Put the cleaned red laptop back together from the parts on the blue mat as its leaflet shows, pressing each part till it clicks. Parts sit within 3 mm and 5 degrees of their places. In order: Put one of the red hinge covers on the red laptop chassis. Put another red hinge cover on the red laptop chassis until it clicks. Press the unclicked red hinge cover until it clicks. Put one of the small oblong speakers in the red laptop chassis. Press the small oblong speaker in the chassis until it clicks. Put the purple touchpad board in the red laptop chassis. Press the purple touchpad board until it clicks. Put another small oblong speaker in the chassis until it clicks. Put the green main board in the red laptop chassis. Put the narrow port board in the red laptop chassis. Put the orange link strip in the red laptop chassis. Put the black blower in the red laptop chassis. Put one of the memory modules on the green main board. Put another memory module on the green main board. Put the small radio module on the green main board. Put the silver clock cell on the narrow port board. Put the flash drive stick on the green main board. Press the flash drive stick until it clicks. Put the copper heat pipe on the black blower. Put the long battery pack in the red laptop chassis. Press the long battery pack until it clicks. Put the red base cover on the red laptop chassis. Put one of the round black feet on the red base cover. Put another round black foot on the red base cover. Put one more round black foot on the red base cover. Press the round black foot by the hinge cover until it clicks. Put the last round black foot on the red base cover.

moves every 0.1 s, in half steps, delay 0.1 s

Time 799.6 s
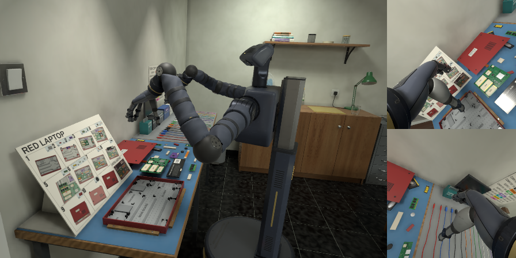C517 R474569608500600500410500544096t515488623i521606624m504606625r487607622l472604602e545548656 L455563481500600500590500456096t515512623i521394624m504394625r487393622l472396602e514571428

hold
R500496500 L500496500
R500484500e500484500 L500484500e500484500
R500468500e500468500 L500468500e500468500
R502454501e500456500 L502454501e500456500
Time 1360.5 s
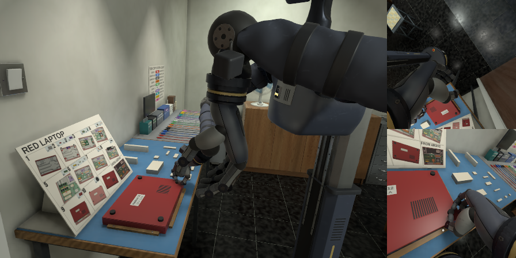C517 R489625464477596484442500582005t518532605i518560606m506544565r490542558l478541553e522556527 L501548334436576511425435514031t515476624i521430625m504431625r488431622l472428610e579510300

Rt499504499i501493499r500501498
Rt500504499
hold
hold
R499502502t500502499i501497499e494494501
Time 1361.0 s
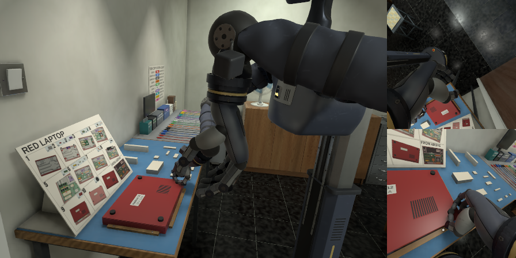C517 R489625464477596484442500582005t519533605i518560607m506545563r490543556l478542551e522556527 L501548334436576511425435514031t515476624i521430625m504431625r488431622l472428610e579510300

R499488502t499500500i500499500
R499478502t500498500i500502500
R499474502t500497500i500503500
R502482501i499504500m500500501r500500501
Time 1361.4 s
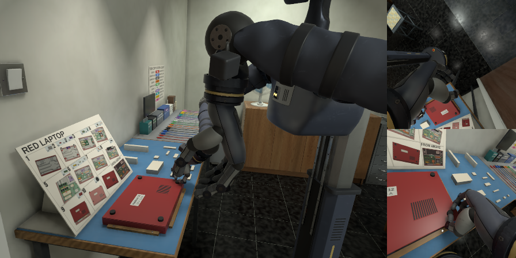C517 R489621465478596484442500582007t518531606i518562607m506545563r490543556l478542551e521554527 L500548334436576511425436514031t515476624i521430625m504431625r488431622l472428610e579510300

Ri499503500m500499505r500500503l500500503
Rt499499500m500498507r500498505l501498505
Rm500499507r500496505l501497504
R500496500t499496500i500504500m500500506r500498505l501498504
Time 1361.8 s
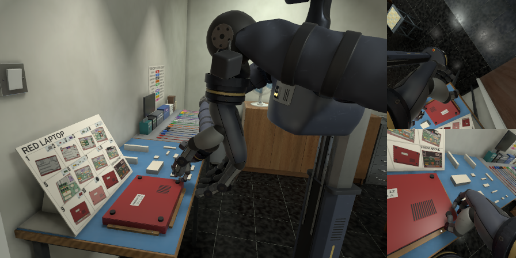C517 R489620465478596484442500582010t518529606i518565607m506543570r490541561l479540556e521554528 L501548334436576511425435514031t515476624i521430625m504431625r488431622l472428610e579510300

R500478500t498488502i498513500r500499504l500499504
R501458506t497484509i498518509l500500503
R507446528t497486508m500500501r500500502e499470534
R512442554e509458557
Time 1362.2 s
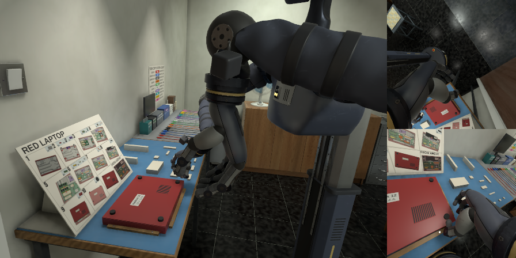C517 R490612467478596484442500582034t515514613i515582615m506544574r490540565l478539559e521550531 L501548334436576511425435514031t515476624i521430625m504431625r488431622l472428610e579510300

R516444578t500496502e527452576
R519450590i500501500e542446587
R520454593
R519456587
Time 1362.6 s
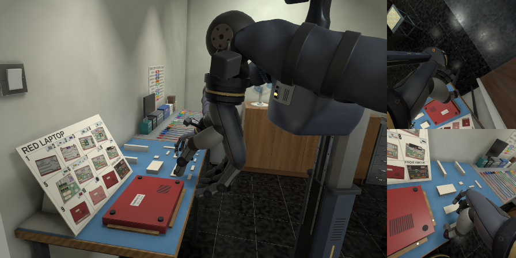C517 R493601486478596484442500582039t515510615i515584616m506544574r490540566l478539559e529538550 L501548334436576511425435514031t515476624i521430625m504431625r488431622l472428610e579510300

R516460575
R512468560
R510478543
R507486528
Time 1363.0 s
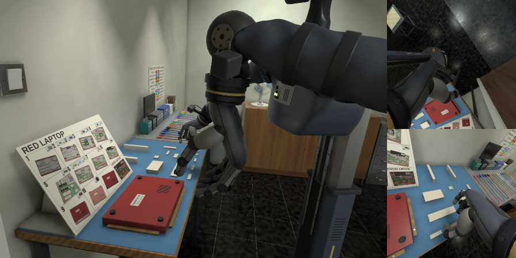C517 R495594499478596484442500582039t515510615i515585616m506544574r490540566l478539559e538531560 L501548334436576511425435514031t515476624i521430625m504431625r488431622l472428610e579510300

R502494514
hold
hold
hold
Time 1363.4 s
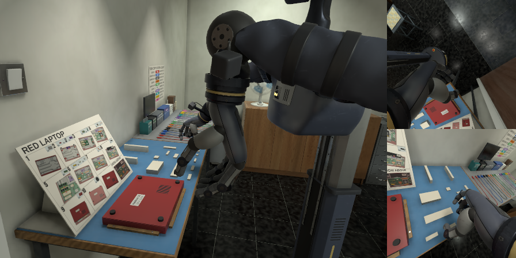C517 R495593501478596484442500582039t515510615i515585616m506544574r490540566l478539559e541528563 L501548334436576511425435514031t515476624i521430625m504431625r488431622l472428610e579510300

hold
hold
hold
hold
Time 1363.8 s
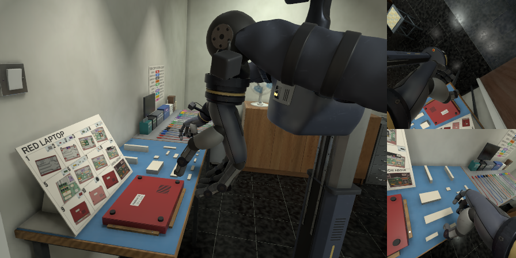C517 R495593501478596484442500582039t515510615i515585616m506544574r490540566l478539559e541528563 L501548334436576511425435514031t515476624i521430625m504431625r488431622l472428610e579510300

hold
hold
hold
hold
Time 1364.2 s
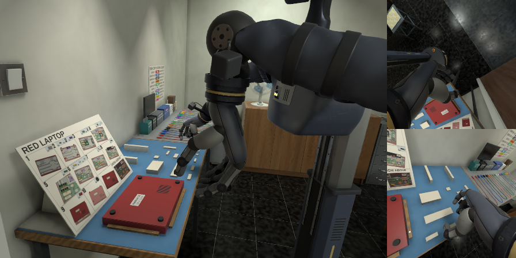C517 R495593501478596484442500582039t515510615i515585616m506544574r490540566l478539559e541528563 L501548334436576511425435514031t515476624i521430625m504431625r488431622l472428610e579510300

done
